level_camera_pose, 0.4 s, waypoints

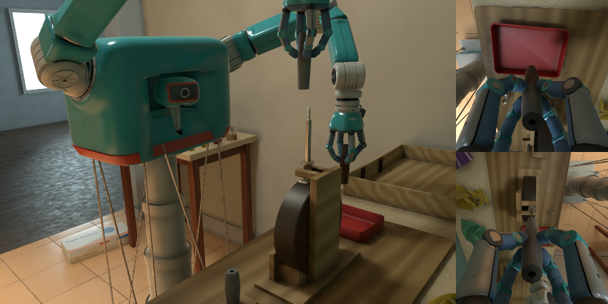R 144 11 734, -1 100 1, -6 -1 100, 19, tips 0 -16 122, 16 0 121, 0 16 121, -16 0 122. L 297 289 946, 1 100 0, 100 -1 6, 19, tips 0 16 121, 16 0 121, 0 -16 121, -16 0 121. Base. Camera 500, -1 26 96, 100 4 0
R536503433499600501494499600019t500500500i500500500m500500500r500500500 L574572487501600500600499506019t500500500i500500500m500500500r500500500 B500500500

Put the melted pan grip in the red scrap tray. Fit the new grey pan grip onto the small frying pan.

R541503438500600500498500600004t500516491i478500487m500477486r524500485 L575589488501600499600499506004t500482489i474500483m500526483r526500483
